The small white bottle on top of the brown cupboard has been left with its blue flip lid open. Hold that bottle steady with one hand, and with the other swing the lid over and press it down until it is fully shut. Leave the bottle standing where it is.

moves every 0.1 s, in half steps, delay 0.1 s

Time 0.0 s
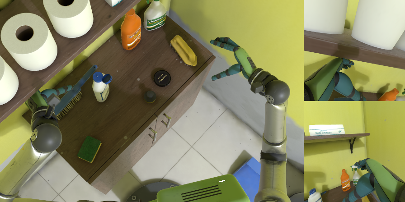C572 R560761370422558522496460592096t515488623i521606624m504606625r487607622l472604602e620817299 L433746345531560573589509455096t515512623i521394624m504394625r487393622l472396602e393776254

hold
Rt507504501i500503499m500501500
Rt537527501i501509496m500509499r500504499
Rt558557487i503525486m500522495r499513495l497504497
Rt551582467i505530479m500539482r497528485l494509493
Rt511588453i505530475m500536479r496531480l490516486
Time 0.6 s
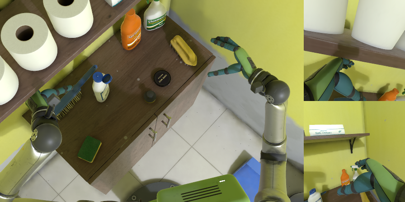C572 R560761370422558522496461592089t551511624i522615620m504616624r487612620l471605602e620817299 L433746345531560573589509455096t515512623i521394624m504394625r487393622l472396602e393776254

Rt486562463i503516485r496522484l491516485
Ri501505495r498509492l494508492
Rt488510495i499499501m501499500
Rt495495505i493475519m500477515r500488509l499499500
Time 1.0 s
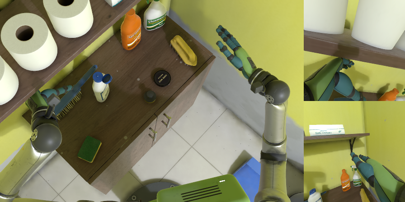C572 R560761370422558522496461592033t563598577i526641600m504652604r483642601l462619590e620817299 L433746345531560573589509455096t515512623i521394624m504394625r487393622l472396602e393776254

Rt492480512i491442527m500425517r502445520l502477512
Rt483465511i493422519m501400482r506408495l510439505
Rt471456501i497439506m502421455r507417461l515425476
Rt472463494m502465455r504454448l512448456
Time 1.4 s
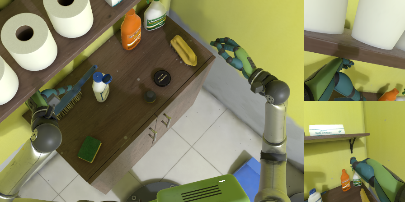C572 R560761370422558522496461592000t551583588i517586629m504578620r486586620l466590605e620817299 L433746345531560573589509455096t515512623i521394624m504394625r487393622l472396602e393776254

Rt481477494i500489498
Rt490489496m501499494l503498487
Rt496497497m500500498r500500496l501500495
R487506499504496497500t498498498i501494498r500500498 L501514503501500498500
